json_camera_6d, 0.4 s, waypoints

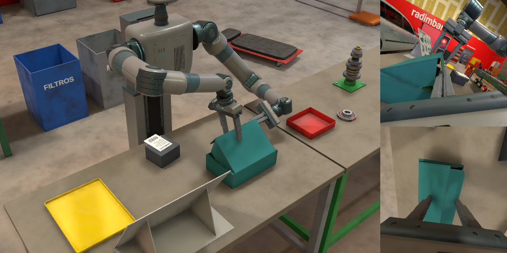R 186 36 1866, 22 82 52, -61 -30 73, 75. L 260 -4 1965, -79 37 -49, -52 -83 20, 2. Base. Camera 1266, -1 -82 -57
{"right": {"position": [0.186, 0.036, 1.866], "rotation": [-0.761, 0.479, -0.437, -0.610, -0.302, 0.732], "gripper": 0.075}, "left": {"position": [0.260, -0.004, 1.965], "rotation": [0.330, -0.415, -0.848, -0.518, -0.830, 0.205], "gripper": 0.002}, "base": [0.000, 0.000, 0.000]}

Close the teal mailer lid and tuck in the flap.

{"right": {"position": [0.186, 0.037, 1.867], "rotation": [-0.761, 0.481, -0.435, -0.610, -0.301, 0.733], "gripper": 0.075}, "left": {"position": [0.260, -0.005, 1.965], "rotation": [0.327, -0.421, -0.846, -0.520, -0.828, 0.211], "gripper": 0.017}, "base": [0.000, 0.000, 0.000]}
